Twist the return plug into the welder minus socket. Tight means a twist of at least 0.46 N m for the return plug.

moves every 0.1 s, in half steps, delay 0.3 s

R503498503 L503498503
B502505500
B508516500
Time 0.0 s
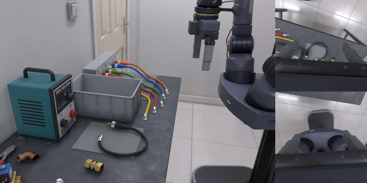C525 R577539516500600500500500600110e633488570 L549554421500600500500500400110e627494429

R501500496 B515530500
B521541500
B523545500
B522543500
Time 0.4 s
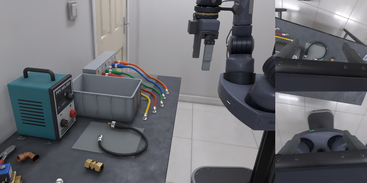C525 R575539513500600500500500600110e631488568 L548553418500600500500500400110e626494426

B516533500
B510520500
R506498508
hold
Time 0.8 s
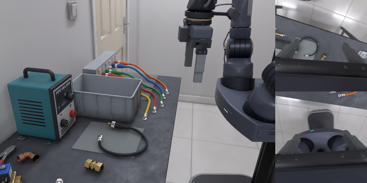C525 R565539493500600500500500600110e622488550 L538554399500600501500501400110e617494409

hold
hold
L500502494
hold
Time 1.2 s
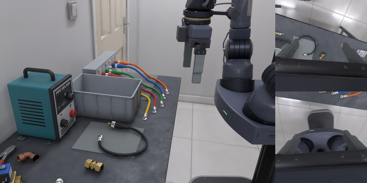C525 R565539492500600500500500600110e620488546 L537553397500600500500500400110e615494404

hold
L501498504500498500460
L493502510501490504460
L483506517503478508460
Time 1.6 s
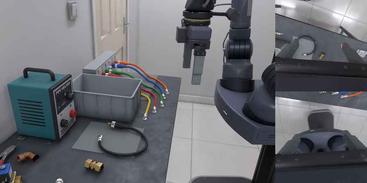C525 R564539491500600500500500600110e620488545 L537554396500600500500500400110e615494404

L474510527504464513500
L465514536509452517460
L454522545514438520460
L447528549519430521472
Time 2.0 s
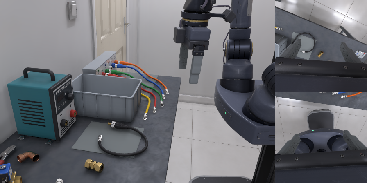C525 R564539491500600500500500600110e620488545 L534555398496600501511502401092e614494404

L443534553523426522500
L444536552526426522500
L446538553530426521500
L447538549531430519500
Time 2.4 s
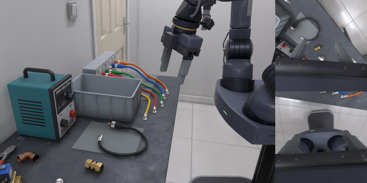C525 R564539491500600500500500600110e620488545 L524560407481598507552516416064e613494405

L447542549536430518500
L448546547541430518500
L453546546544434518500
L454546545546436516500
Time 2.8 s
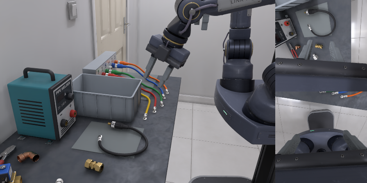C525 R564539491500600500500500600110e620488545 L512569418463592513582539459042e610494405

L457546542548438513500
L458546540554438513500
L461546537557440513500
L462546533558444512500
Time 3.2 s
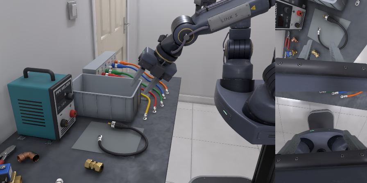C525 R564539491500600500500500600110e620488545 L502579427446582518584552514042e604495407

L467546532560448510500
L469546529561450509500
L475538523558458509500
L480532517554464508500e459574419
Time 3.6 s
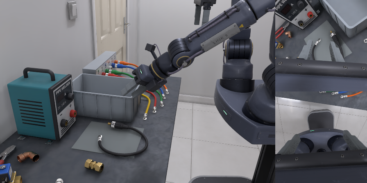C525 R564539491500600500500500600110e620488545 L493589435431568523563541566042e594499407

L486522512545472505500e469566437
L490516513534482505500e477556452
L493518510521490504500
L494518509
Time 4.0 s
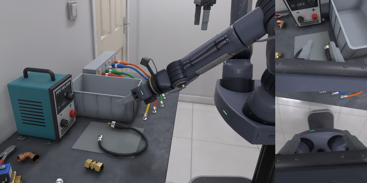C525 R564539491500600500500500600110e620488545 L488597439420555526538511592042e584512392

L499512507
L500504503500500500500
hold
hold
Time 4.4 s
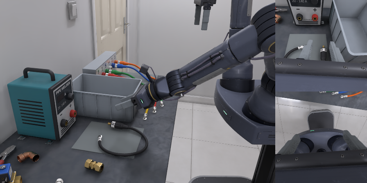C525 R564539491500600500500500600110e620488545 L486600440418550528532500595042e580521385

hold
hold
L503498503
L503496503
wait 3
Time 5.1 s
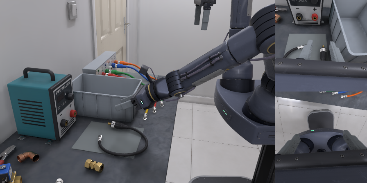C525 R564539491500600500500500600110e620488545 L486601441418550528532500595042e580521385

L497516506
L493536513500498500500
L488556519
L485566521499498501500
L488572519
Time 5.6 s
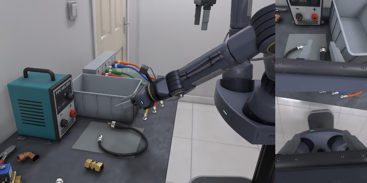C525 R564539491500600500500500600110e620488545 L486602441418550528532500595042e579522385

L490570516
L495560511
L497544509
L500526506
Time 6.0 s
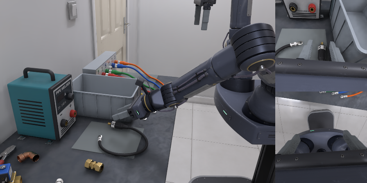C525 R564539491500600500500500600110e620488545 L483615445417550526530500595042e569534385

L500514503
hold
hold
hold
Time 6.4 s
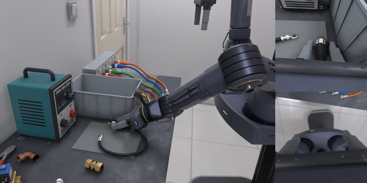C525 R564539491500600500500500600110e620488545 L481625446417549526530500595042e564544384

L500496500500500500460
L500496500500498500460
L500496500500498500460
L501498501500500500466
hold
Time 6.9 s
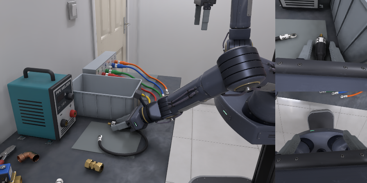C525 R564539491500600500500500600110e620488545 L481626446417550526530500595042e564545384

hold
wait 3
L501484499500498500500
L497468494
L483454483500498500500
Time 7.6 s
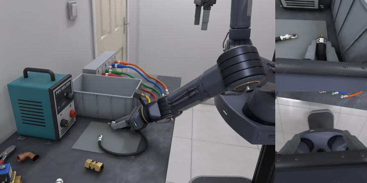C525 R564539491500600500500500600110e620488545 L481626446417550526530500595024e564544384

L468448469501496499500
L453454454501494499500
L437466442500494500500
L426480439501496501500
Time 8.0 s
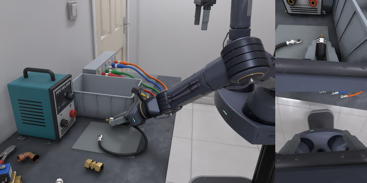C525 R564539491500600500500500600110e620488545 L478619444417550525528500596024e566540385

L420490442503496500500
L429498456501494499500
L440500473
L455500489500496500500
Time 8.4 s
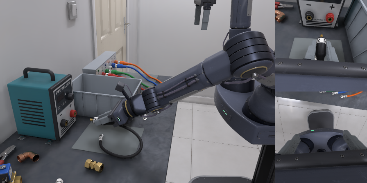C525 R564539491500600500500500600110e620488545 L464613432416550522525498597024e567537385

L469502495
L484500499
L496498501
hold
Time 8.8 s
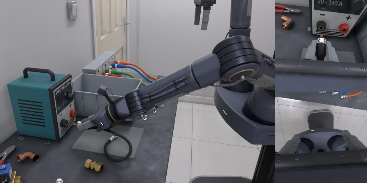C525 R564539491500600500500500600110e620488545 L452614427416550520521497598024e562540389

hold
L500498503
L494496503
L492494503501502501500
L490496504
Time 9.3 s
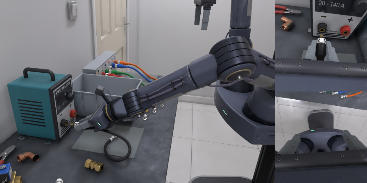C525 R564539491500600500500500600110e620488546 L451614426416550520521497598024e561541391

L492498503
L493496504
L494496503
L494498503
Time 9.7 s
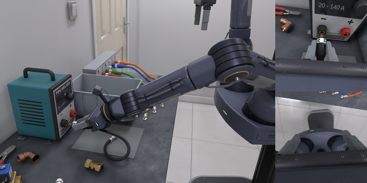C525 R564539491500600500500500600110e620488545 L449614427416550521522496598024e560542391

L494498503
L494498503
L496496504
L494496503
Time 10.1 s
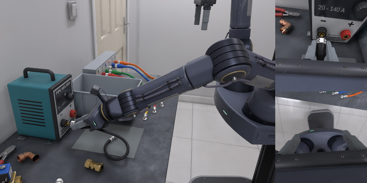C525 R564539491500600500500500600110e620488545 L447614427416550521522496598024e559543392

L494496503
L492496503
L494496503
L494496503
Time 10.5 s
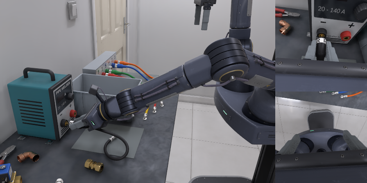C525 R564539491500600500500500600110e620488545 L446614428416550521522496598024e558543394

L493496504
L494496503
hold
hold
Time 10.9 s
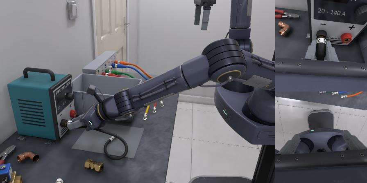C525 R564539491500600500500500600110e620488545 L444614428416550521522496597024e557543395

L501496501499500501518
hold
hold
L501498501
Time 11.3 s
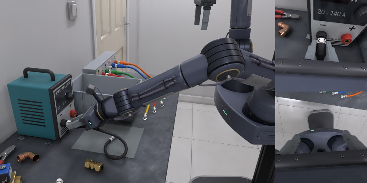C525 R564539491500600500500500600110e620488545 L444614428416550520522496598024e556543396

hold
hold
L501498501504500499500
L503500503515500496500
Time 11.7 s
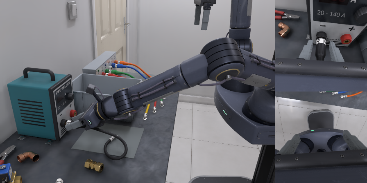C525 R564539491500600500500500600110e620488545 L444614428416550520522497598042e556543396

L504500501531500494500
L506502500549500489500
L506500500562500488500
L506500503568500485500
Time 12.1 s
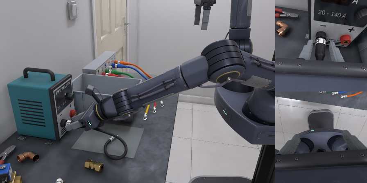C525 R564539491500600500500500600110e620488545 L444614429417550524521489597042e557544395

L506500503570500485500
L506498506570500485500
L507498504568500488500
L506496506558500489500
